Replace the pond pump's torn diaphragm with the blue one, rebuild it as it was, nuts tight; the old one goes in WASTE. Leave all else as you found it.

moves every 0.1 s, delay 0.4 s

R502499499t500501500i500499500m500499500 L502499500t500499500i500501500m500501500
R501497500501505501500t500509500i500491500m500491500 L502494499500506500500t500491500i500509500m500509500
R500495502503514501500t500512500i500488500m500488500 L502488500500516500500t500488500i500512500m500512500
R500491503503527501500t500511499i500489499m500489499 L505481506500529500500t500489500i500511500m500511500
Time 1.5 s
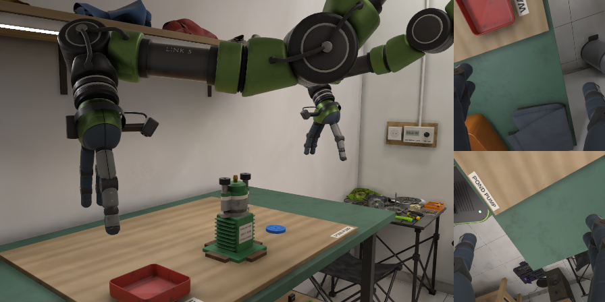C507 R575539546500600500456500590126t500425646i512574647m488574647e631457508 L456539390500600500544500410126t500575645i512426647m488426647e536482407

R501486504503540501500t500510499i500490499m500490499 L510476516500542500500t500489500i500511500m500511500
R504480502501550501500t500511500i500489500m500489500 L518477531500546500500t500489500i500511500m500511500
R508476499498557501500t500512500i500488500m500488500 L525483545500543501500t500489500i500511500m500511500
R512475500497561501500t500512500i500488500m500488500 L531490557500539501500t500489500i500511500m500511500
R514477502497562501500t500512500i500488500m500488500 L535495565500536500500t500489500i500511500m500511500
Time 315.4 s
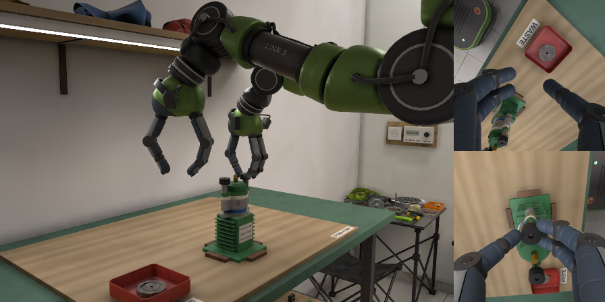C507 R512543488500600500574500432017t500483646i512516647m488516647e607486446 L480529423500600500401500515032t500525645i512476647m488476647e559494363

R502497499502563500500m500468481
R502497499502550500500
R502497499501538501500i500468482
R501497499500531501500
R501497499499528500500
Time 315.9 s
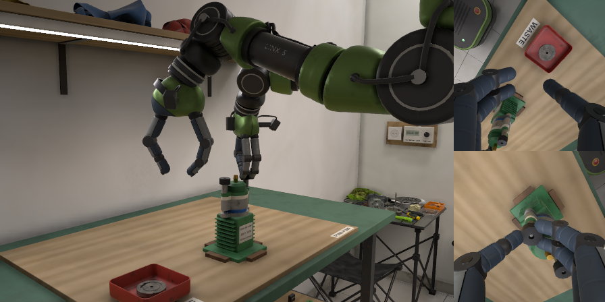C507 R513543488500600498512498401012t500485643i512515645m488514645e598481446 L480529423500600500401500515032t500525645i512476647m488476647e559494363

R501497499499530500500
R501497499498543501500
R502498499497558502500
R502498498497570503500
R502498498497574503500
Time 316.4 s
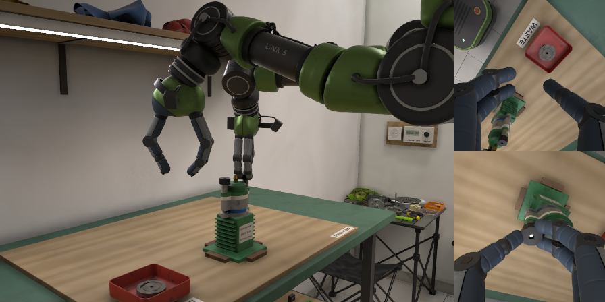C507 R513543488499600498468498405012t500485643i512515645m488514645e590475448 L480529423500600500401500515032t500525645i512476647m488476647e559494363

R502498498499565502500
R502497498499552501500
R501497498500540500500t500537474m500467481
R501497498500534500500
R501497498500531500500
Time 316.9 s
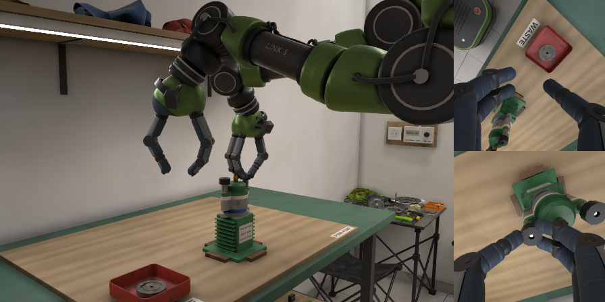C507 R513544488493600497409492459012t500486642i512515645m488515645e580463454 L481529423500600500401500515032t500525645i512476647m488476647e559494363

R501497499500530500500
R501497499499530500500
R501497499500530501500
R501497499500531501500
R501497498500530501500
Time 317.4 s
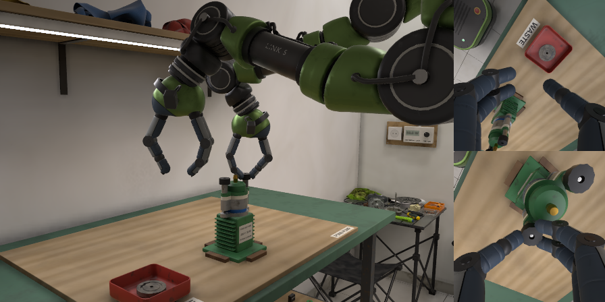C507 R513544487492600501400492505012t500486642i512515645m488515645e576456458 L480529423500600500401500515032t500525645i512476647m488476647e559494363

R501497499500530500500t500536475i500468481
R500497499500530500500
R500497499500530500500
R501497499500531501500
R501497499500531501500
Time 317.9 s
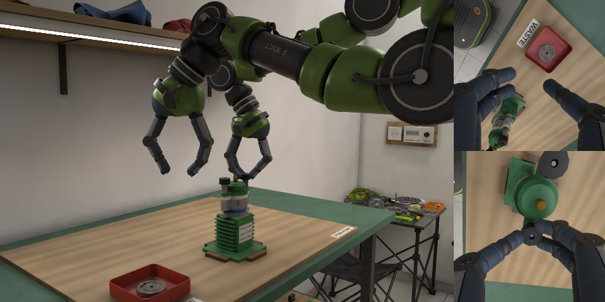C507 R513544487493600504410492542012t500486642i512515645m488515645e575454461 L480529423500600500401500515032t500525645i512476647m488476647e559494363

R501497499500530501500
R500497499499530501500
R500497499499530501500
R500497499499530501500
R500497500499530500500
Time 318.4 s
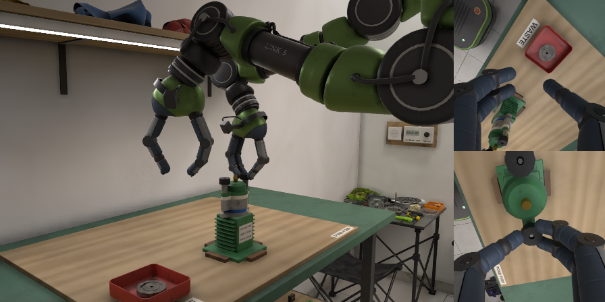C507 R513544487495600506433492574012t500486642i512515645m488515645e578457462 L480529423500600500401500515032t500525645i512476647m488476647e559494363

R500497500499530500500
R500497500499530500500
R500497500498530500500
R501497500498530500500
R501497500498530500500
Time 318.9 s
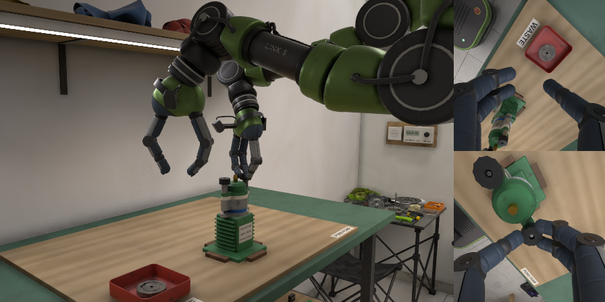C507 R513544487498600507466493594012t500486642i512515645m488515645e583462463 L480529423500600500401500515032t500525645i512476647m488476647e559494363

R501497500498530501500
R501497500498530501500
R501497500497530501500
R501497501497530501500
R501496501497530501500
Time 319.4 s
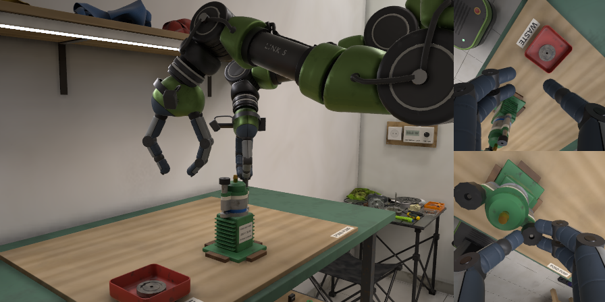C507 R513544487501600505504495600012t500485642i512515645m488515645e588468462 L480529423500600500401500515032t500525645i512476647m488476647e559494363

R501496500498530501500
R501496500498530501500
R501496500498530502500
R501496500499530502500t500536476i500467480
R501497500499531501500
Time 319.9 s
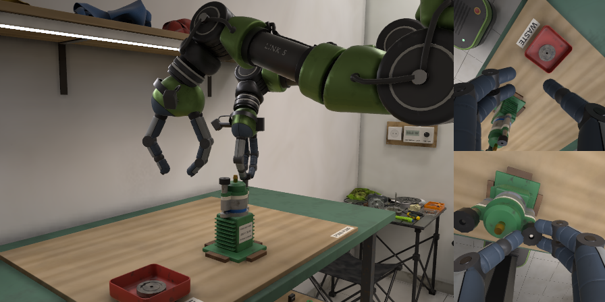C507 R512544487501600502542498591012t500485643i512514645m488515645e594474460 L480529423500600500401500515032t500525645i512476647m488476647e559494363

R501497500499531501500
R501497500499531501500
R501496500499529501500
R501497500500521501500
R501496500500513501500
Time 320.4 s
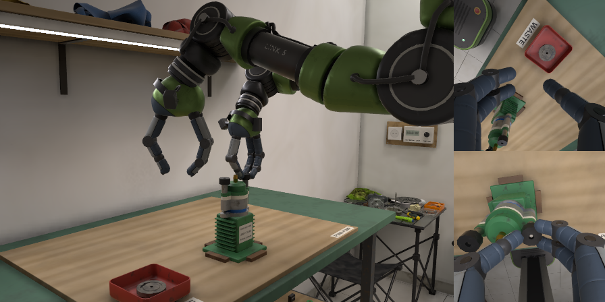C507 R512543487501600501573499568012t500485643i512514645m488514645e601480457 L480529423500600500401500515032t500525645i512476647m488476647e559494363

hold
hold
hold
hold
R501497500499506501500
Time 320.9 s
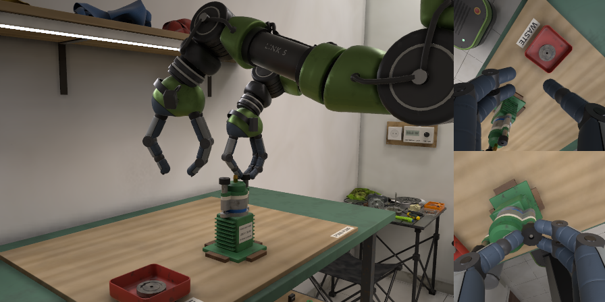C507 R512543487501600500588499548012t500485643i512514645m488515645e604482454 L480529423500600500401500515032t500525645i512476647m488476647e559494363

R501497500499511501500
R501497500500516501500
R501497500500519500500
R501497500500520500500
R501496500499520501500
R501496500500520501500
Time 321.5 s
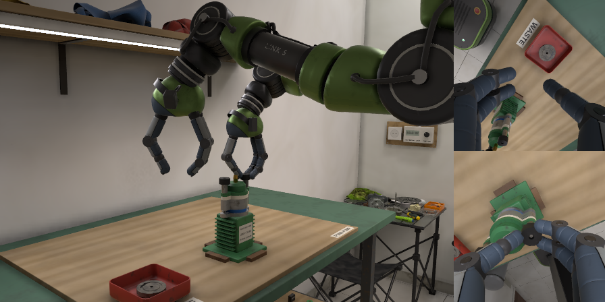C507 R512543487500600500591500541012t500485643i512514645m488515645e605483454 L480529423500600500401500515032t500525645i512476647m488476647e559494363

R501496500500519501500
R501496500500515501500
hold
R502499500500498500500
hold
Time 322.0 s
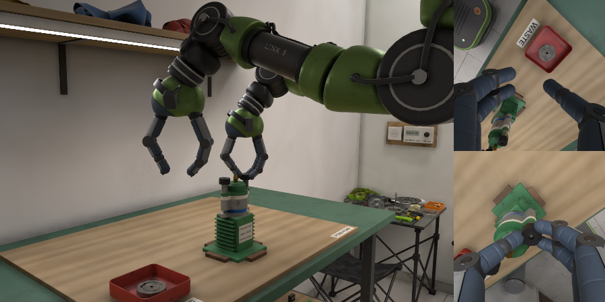C507 R512543487501600500598499518012t500485643i512514645m488515645e607485451 L480529423500600500401500515032t500525645i512476647m488476647e559494363

R501499500
hold
hold
Rt500525487i500477489m500476489
R501498500500498501500t500506498i500494498m500494498
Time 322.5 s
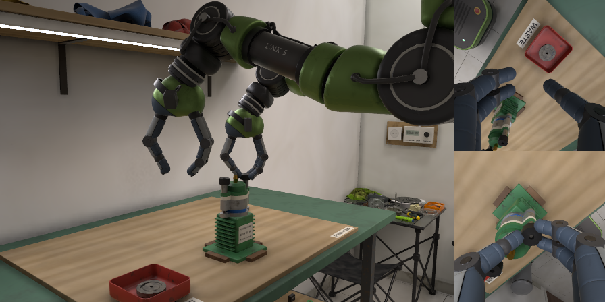C507 R512544487501600501599499516012t500485643i512514645m488515645e607485451 L480529423500600500401500515032t500525645i512476647m488476647e559494363

R501495501499489501500t500499500i500501500m500501500
R501491501499477502500t500498500i500502500m500502500
R502487501499459501500t500497500i500503500m500503500
R502485500500443501500t500496500i500505500m500505500
R503489499500431499500t500495501i500506501m500505500
R502494498500426499500t500495501i500505500
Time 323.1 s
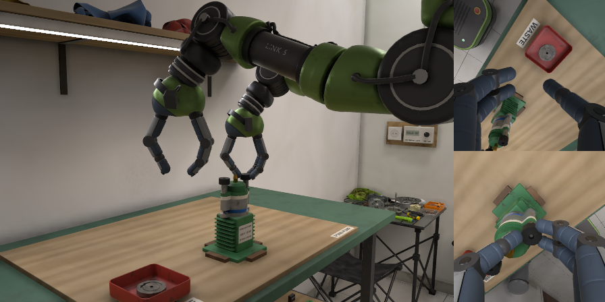C507 R512543487501600500597499524018t500482644i512517646m488518646e606484452 L480529423500600500401500515032t500525645i512476647m488476647e559494363

R501501497501425498500t500496501i500504500
R502507497502426499500t500497501i500502500
R502509497503435499500
R503509496503448500500i500501501
R503506497502466500500
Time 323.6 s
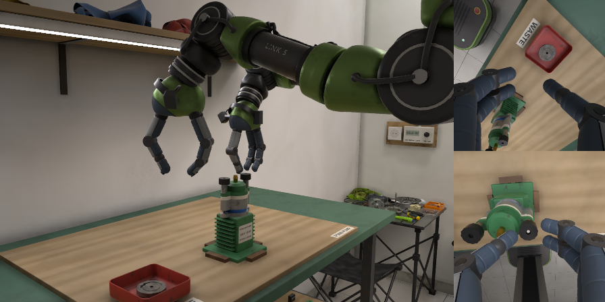C507 R512540488501600502548498588030t500476644i512523646m488524646e596475460 L480529423500600500401500515032t500525645i512476647m488476647e559494363

hold
hold
hold
hold
R501499499
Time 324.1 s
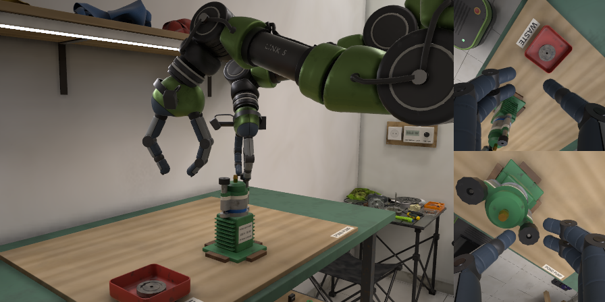C507 R513543487499600506485494599033t500475645i512525647m488524646e586466462 L480529423500600500401500515032t500525645i512476647m488476647e559494363

Rt500503500i500495500m500496500
Rt500511500i500487500m500488500
R502499498t500511500
R503499498500501500500t500511496i500491497m500491497
R502499499500502500500t500525487i500482491m500482491
R502499499500506500500t500537475i500471483m500471483
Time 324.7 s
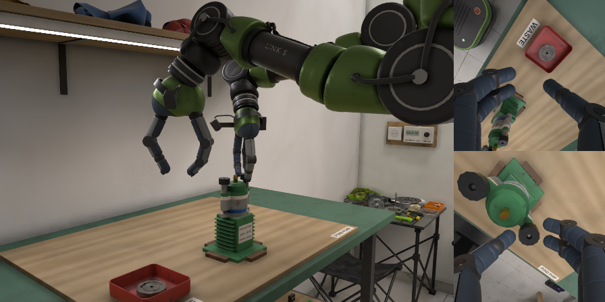C507 R513543487499600506483494598029t500476645i512522647m488522647e585465463 L480529423500600500401500515032t500525645i512476647m488476647e559494363

R502498500499511500500t500534478i500472485m500472485
R502497500499516500500t500537473i500469482m500468482
R501497501498519500500
R501497501498520500500m500467481
R502499500500500500500
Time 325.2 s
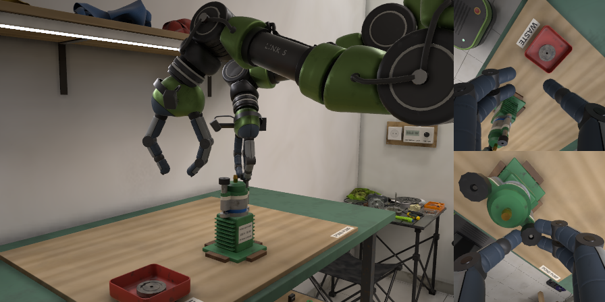C507 R513544486499600506486494599013t500485643i512514645m488515645e586466462 L480529423500600500401500515032t500525645i512476647m488476647e559494363

hold
hold
hold
hold
R502498500
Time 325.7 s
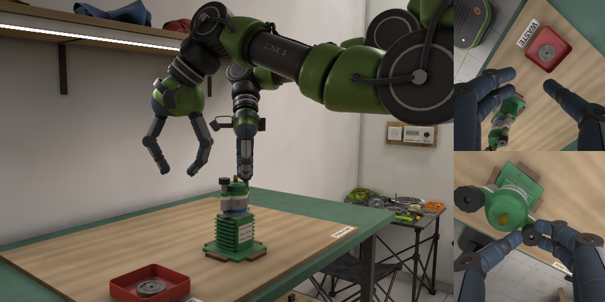C507 R513544486500600505500495600013t500485643i512514645m488515645e588467462 L480529423500600500401500515032t500525645i512476647m488476647e559494363

R502497500499505500500
R503496501498510501500
R503496501498515501500
R503496501498517501500
R503496501498518500500
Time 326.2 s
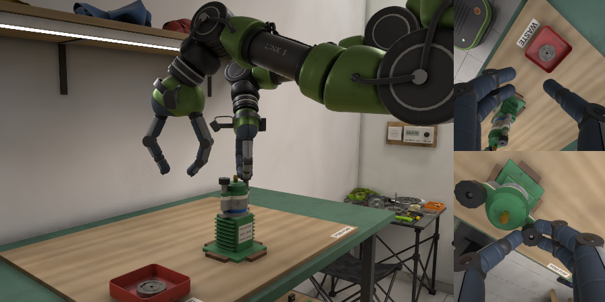C507 R513544486500600506496494600012t500485643i512514645m488515645e587467462 L480529423500600500401500515032t500525645i512476647m488476647e559494363

R503498499500497500500
hold
hold
hold
hold
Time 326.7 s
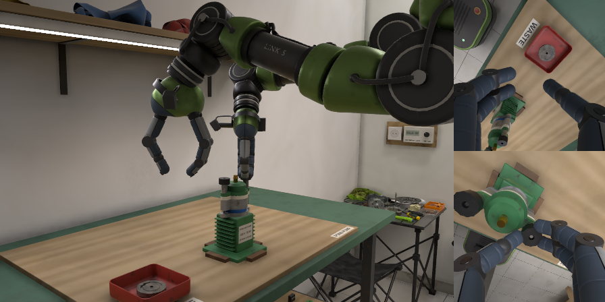C507 R513544486500600504511496599013t500485643i512514645m488515645e590470461 L480529423500600500401500515032t500525645i512476647m488476647e559494363

R502497500499505500500
R502496500498510500500
R503496501498514500500
R503496501498516500500
R503496500498517500500
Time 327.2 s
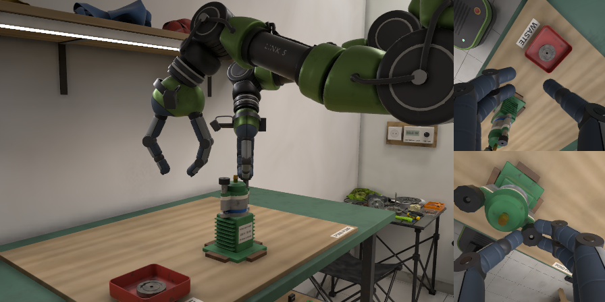C507 R513544486500600505504495600012t500485643i512514645m488515645e589469462 L480529423500600500401500515032t500525645i512476647m488476647e559494363

R503496500498518500500
R503498499500497500500
hold
hold
Rt500536475i500469482m500467481
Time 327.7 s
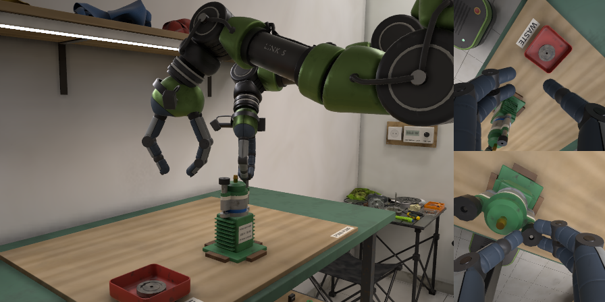C507 R513544486501600503521497598013t500485643i512514645m488515645e592471461 L480529423500600500401500515032t500525645i512476647m488476647e559494363

R502498500
Rt500524487i500480490m500479490 L502499501501497501500t500502500i500498500m500498500
Rt500504498i500496499m500496499 L503499503503489503500
R502496500t500499500i500501500m500501500 L505500507505477505500
R502491500499500500500t500498500i500503500m500502500 L508500511509464507500
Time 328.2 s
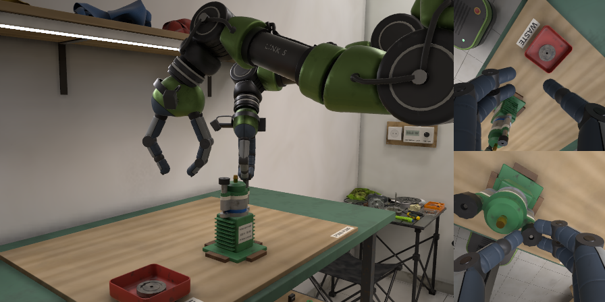C507 R513544486500600504514496599013t500485643i512514645m488515645e590470461 L480529423500600500401500515032t500525645i512476647m488476647e559494363

R502485500498500500500t500498500i500503500m500503500 L509500515513453508500
R502482500t500496500i500506500m500505500 L510500517517445508500
R505483502499502500500t500494501i500507500m500506500 L510500518520441507500
R513487506499506500500t500496502i500506501m500505501 L510501519523440505500
R523489512500512500500t500497502 L509501519526440503500
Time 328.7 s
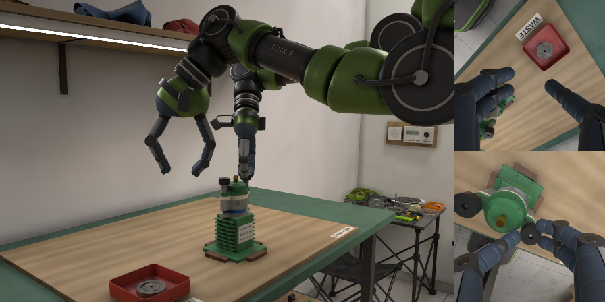C507 R513542487501600503514497599019t500481643i512517646m488518646e590470462 L482529426494600507401495484036t500527645i512474647m488474647e561495364

R536489519499519500500m500502501 L509501519529441500500
R547488526499525501500t500499500 L510501519531442497500
R555487530499530501500 L510501518533443493500
R560486533499533501500 L510501518534444490500
R562486534499534500500 L509501518534445486500
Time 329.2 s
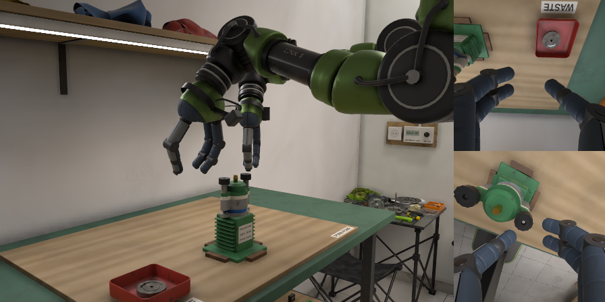C507 R518537489501600502524498597032t500475646i512524647m488524646e596475461 L485530434476594525441506419036t500527645i512474647m488474647e561494367

R561486533499534500500 L509501519534446483500
R559487532500532500500 L508501519532447478500
R553488528500529500500 L508501519530447474500
R543490523500523500500 L508500519527447470500
R531493516500517500500 L508500520523447467500
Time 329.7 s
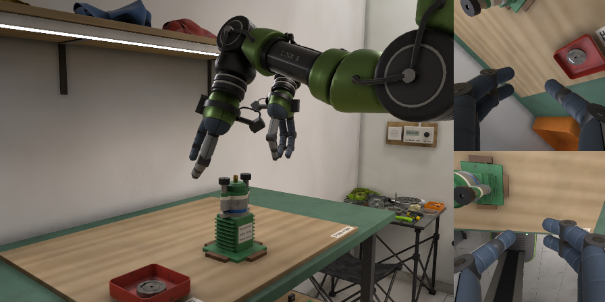C507 R539532502500600500561500579032t500475645i512524647m488524647e615486459 L488530442463583542511548413036t500527645i512474647m488474647e560494367

R518496509 L508500520520447465500
R509498504500505500500 L508500521516447464500
L509500520513447464500
L508500521510446465500
L509500520508444466500
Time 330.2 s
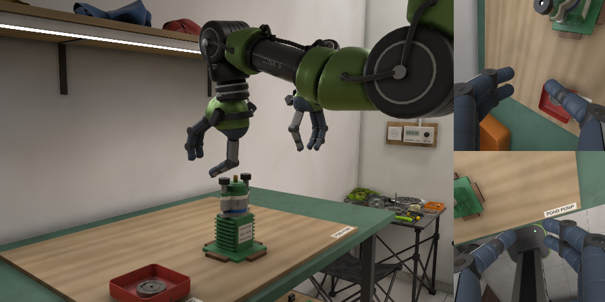C507 R555528510499600500582501558032t500475645i512524647m488524647e626491457 L491531450463582543577554465036t500527645i512474647m488474647e556492369

L509500521506443467500
L509500521504441469500
L509500521502440471500
L509501521500439474500
L510501521498439476500
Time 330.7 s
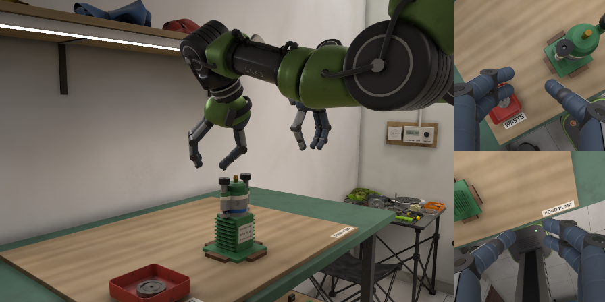C507 R556528511499600500583501557032t500475645i512524647m488524647e626491457 L494531458474591532593514535036t500527645i512474647m488474647e552491372

L509500522496438479500
L509500522495438482500
L509499522494440485500
L508500520493445488500
L507499516494455492500
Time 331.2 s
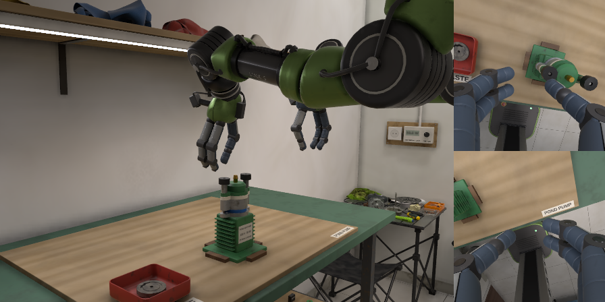C507 R556528511499600500582501557032t500475645i512524647m488524647e626491457 L497532465489598515540491591036t500527645i512474647m488474647e552490375

L505499512495466495500
hold
hold
L501499500500496499500
hold
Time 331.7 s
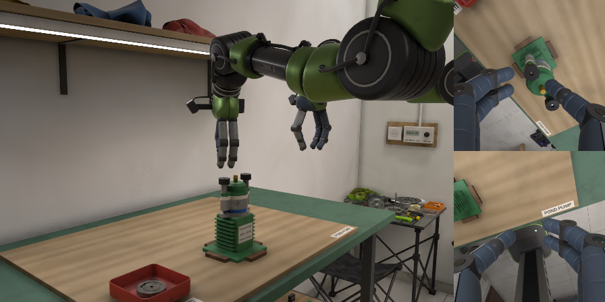C507 R556528511499600500582501557032t500475645i512524647m488524647e626491457 L500533472499600501472498596036t500527645i512474647m488474647e553487382

hold
hold
hold
hold
L501499497
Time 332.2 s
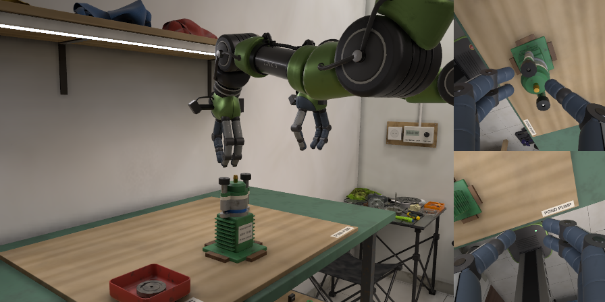C507 R556528511499600500582501557032t500475645i512524647m488524647e626491457 L500533473500600500463500593036t500527645i512474647m488474647e553487384

hold
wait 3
L500506499
L499514500
L499522500
L499526500
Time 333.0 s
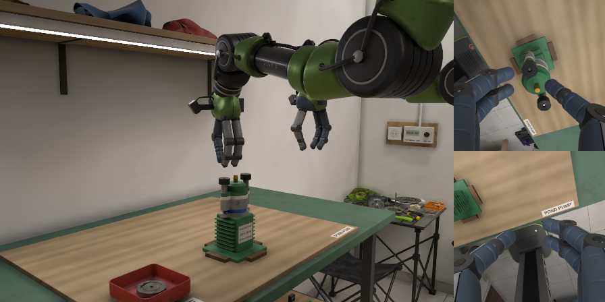C507 R556528511499600500582501557032t500475645i512524647m488524647e626491457 L500532473500600500463500593036t500527645i512474647m488474647e553487384

L500524499
L500519499
hold
R501499499 L501505499
hold
